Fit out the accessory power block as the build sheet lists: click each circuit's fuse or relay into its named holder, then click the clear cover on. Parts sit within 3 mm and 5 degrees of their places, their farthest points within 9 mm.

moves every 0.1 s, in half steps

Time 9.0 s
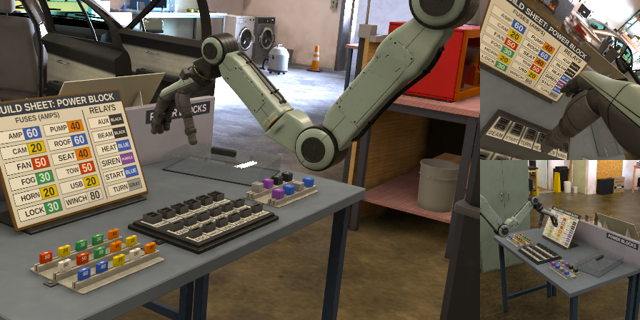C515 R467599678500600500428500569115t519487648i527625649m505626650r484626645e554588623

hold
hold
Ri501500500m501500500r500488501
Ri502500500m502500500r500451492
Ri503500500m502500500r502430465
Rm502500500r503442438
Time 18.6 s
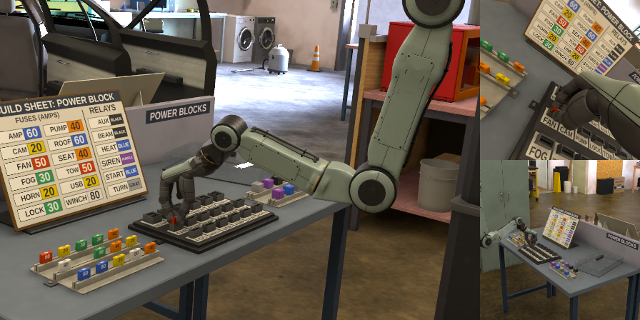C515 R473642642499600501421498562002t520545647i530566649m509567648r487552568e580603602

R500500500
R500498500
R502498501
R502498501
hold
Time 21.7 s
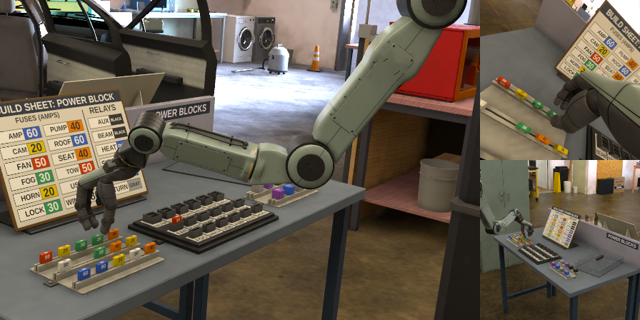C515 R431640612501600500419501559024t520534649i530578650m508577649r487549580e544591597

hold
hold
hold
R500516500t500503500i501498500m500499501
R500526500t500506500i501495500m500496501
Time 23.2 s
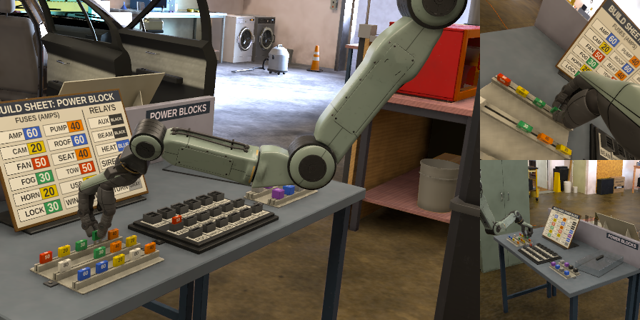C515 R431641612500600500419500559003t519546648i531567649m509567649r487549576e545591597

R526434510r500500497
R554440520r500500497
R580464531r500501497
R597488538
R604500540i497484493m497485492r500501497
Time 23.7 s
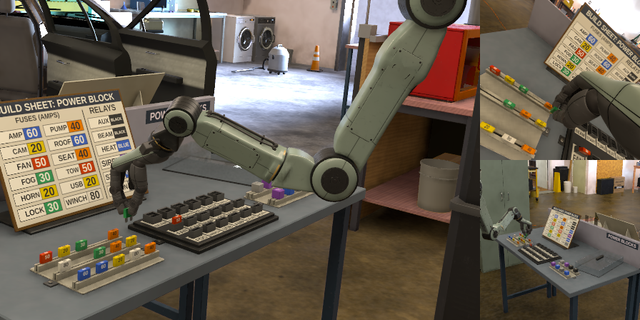C515 R450630620499600500419499559002t519546648i531567650m510567649r487550571e558597599

R604502540
R604504540r500501497
R604504540
R603504540
R595508537r500501499
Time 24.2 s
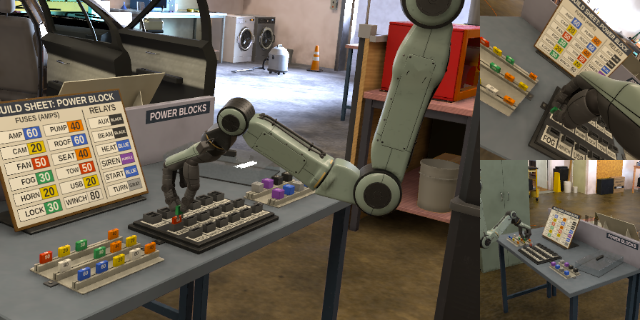C515 R478631631499600500419499559002t519546648i531567650m508568649r487551568e582604600

R565524526
R533536514
R511526506
R501510503
hold
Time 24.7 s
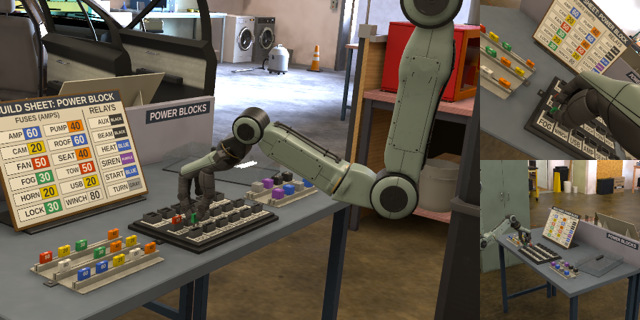C515 R485636634500600500419500559002t519546648i531567650m508568649r487552567e592605598

hold
R503506499500502500500
R503514497502504501500
R501520498
R500526500500502500500
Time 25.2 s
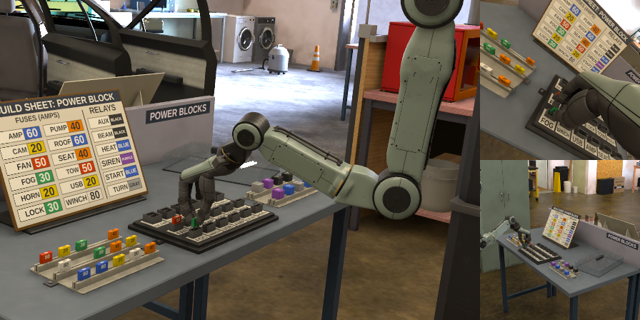C515 R485639633500600500420499560002t519546648i531567650m508568649r487552567e593605598

R502532501
R503534499
R503530499
R503526499
R503512499
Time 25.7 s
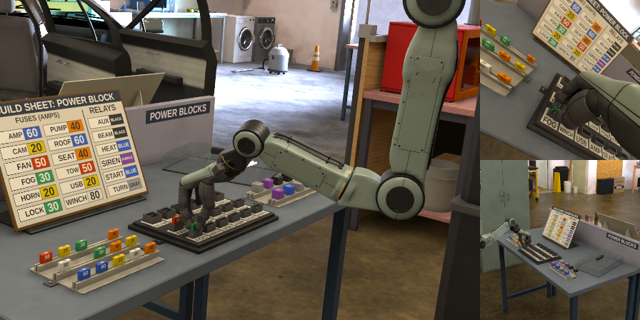C515 R485642634498600501421498561002t519545648i531566649m508567648r487552567e594605597

R503498499
R500496500
R503496499
R503496499
hold
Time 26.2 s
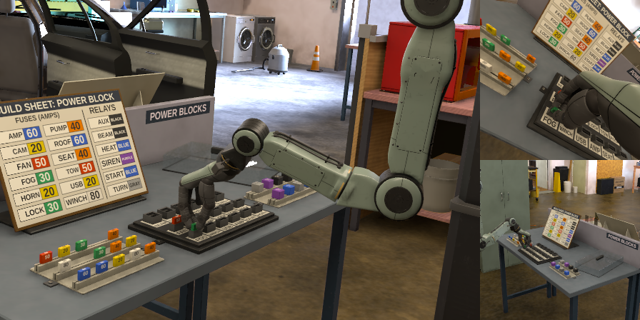C515 R486642633499600500421499561003t519545648i531566650m508567649r487552567e594605597

Rt503524491i497489496m499488495
Rt501508498i499496499m500496499
Rt500499500i501500500m500501500
Ri501500500
Rt500500499i500501499m500501499
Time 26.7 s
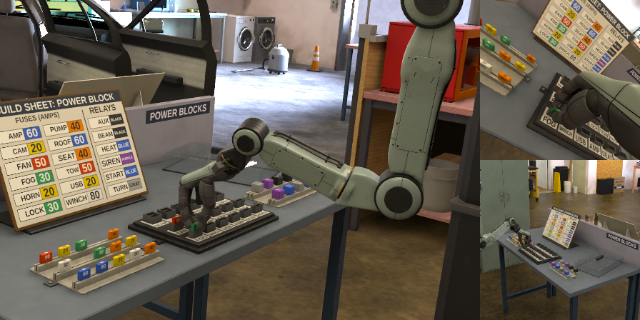C515 R486642633499600500421499561007t519543648i532568650m508569650r487552567e594605597

Rt500500499
Rt500498500i499503500m500502500
Rt500493500i500507500m500507500r500499503
Rt500492500i499509500m500509500r500499506
Rt500494500i500506500m500506500r500499506
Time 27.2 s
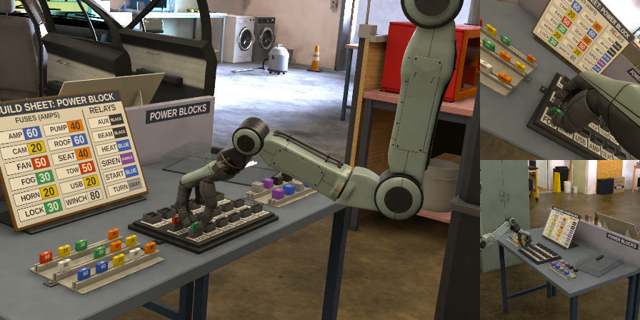C515 R486642633499600500421499561022t519536648i531577650m508577649r487550572e594605597

Rr500499507
Rr500499506
R500496500r500498505
R498478499
R491460495
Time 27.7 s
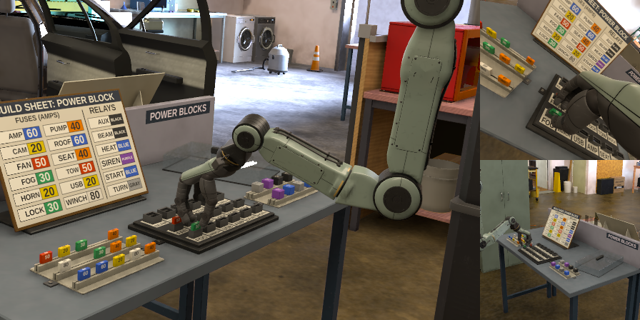C515 R485640633499600500421499561024t519535648i531578650m508578649r487548579e593605598

R466462481
R440476467
R423488459
R418498455500498500500
R419502453
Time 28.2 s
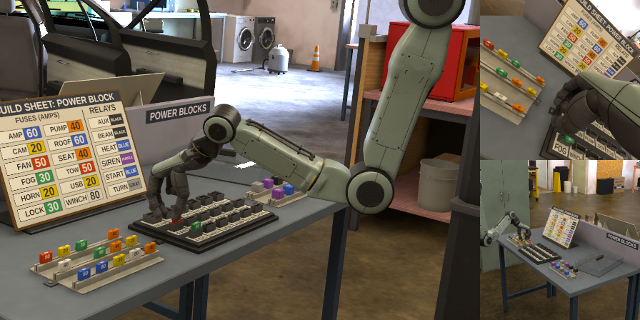C515 R467634623500600500420500560024t519535648i531578650m508578649r487548580e578603599

R423502455
R426508458
R433518463
R455528477
R482532491
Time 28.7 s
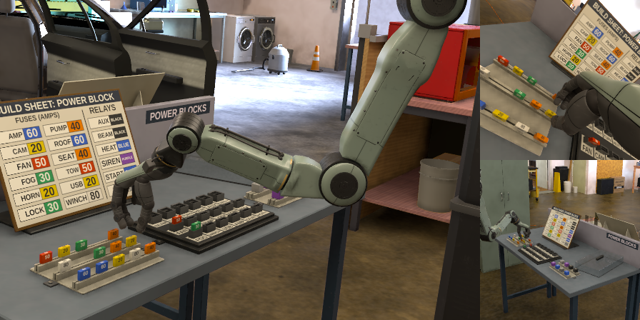C515 R451639614500600500420500560024t519535648i531578650m508578649r487548580e562599597

R498520499
hold
hold
hold
R498514499i500499500m500499500
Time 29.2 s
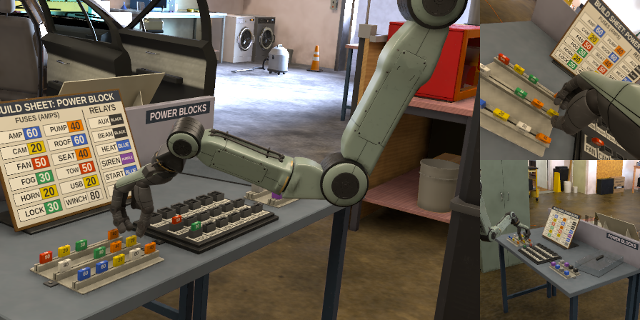C515 R450641614499600500420499560024t519535648i531578650m508578649r487548580e562599597

R496526499t501503500i500496500m500496500
R498524499
R500512500i500495500m500496500
R500506500t500503500i500495500m500496500
Ri500495500m500496500
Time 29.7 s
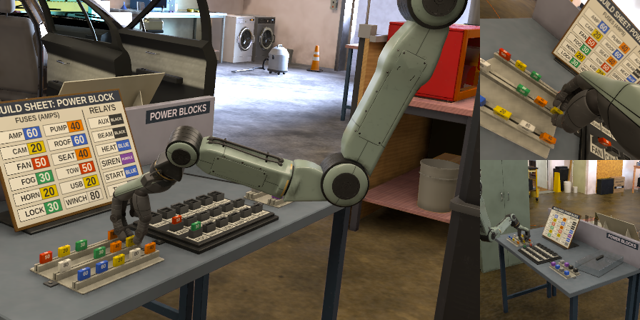C515 R450645613499600500420499560015t520538648i531572650m508573649r487548580e563599597

Ri500495500m500496500
Rt500503500i500495500m500496500
Rt500503501i500495500m500496501
R500496500i499495500m500496501
R500476500t500498500i499500500m500495500
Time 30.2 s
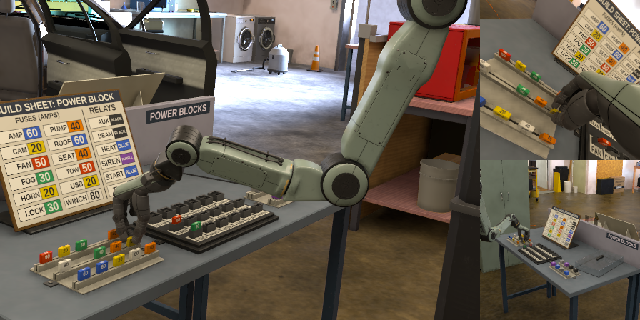C515 R450644613499600500420499560007t519540649i531565651m509567651r487548580e563599597

R504452501t501507498i499496498m499497498
R513436516t502521493i498491496m499493495r500501497
R526434533t503532488i497485494m499489493r500500496
R542458554499500497500t504532486i496484493m499487492
R556486569t504531487i496483493m498485493r500500497
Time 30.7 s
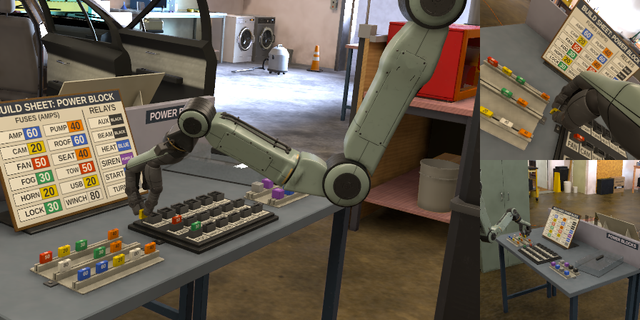C515 R457630622500600500420500560003t520544648i530565650m508566649r487548576e564600599

R563500578r500500497
R563500578500498500500r500500497
R562500576m501485492r500501497
R562502576r500501497
R560506575
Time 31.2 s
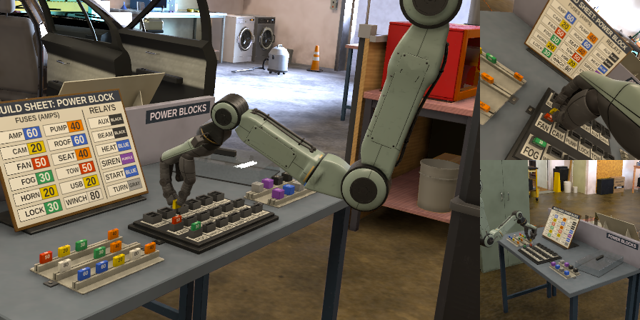C515 R473631642500600499419500559002t520543648i531564650m510565650r487549571e577603603

R554510569t503531487m497486492r500501497
R536522547
R515530523
R504522506503498499500r500502499
R500508500
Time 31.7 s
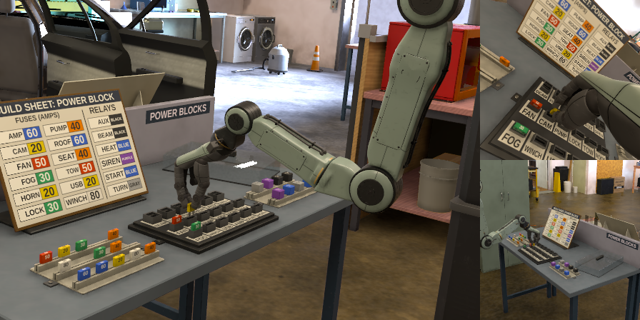C515 R481636653500600500419500559002t519543648i531564650m507565650r487551568e582604603

hold
hold
R497506501500504500500
R495514502
R496520501500502500500
